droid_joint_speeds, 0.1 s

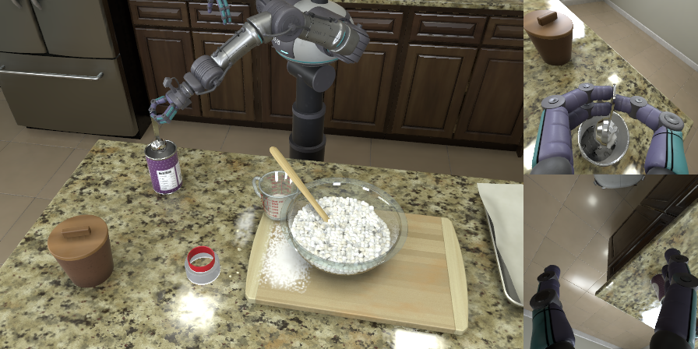R joints 159 19 51 93 -28 -88 -42, 275 -85 328, 0 0 -100, 0 100 0, 83, tips 0 -50 96, 8 49 97, -8 49 97. L joints 124 -5 3 62 27 3 73, 592 133 227, 90 -6 -43, 0 -99 14, 0, tips 0 6 84, 8 -3 85, -8 -3 85. Torso joints 405. Camera 882 1056 843, -41 -64 -65, -83 56 -3

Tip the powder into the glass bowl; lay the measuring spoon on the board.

[0.00, -0.01, 0.00, 0.00, 0.00, 0.00, 0.00, 0.00, 0.000, 0.000, 0.000, 0.000, 0.000, 0.000, 0.000, 0.000, 0.000, -0.09, -0.77, -0.96, -0.15, 0.27, -0.28, 0.21, 1.00, 0.000, 0.000, 0.000, 0.000, 0.000, 0.000, 0.000, 0.000, 0.000, 0.000]
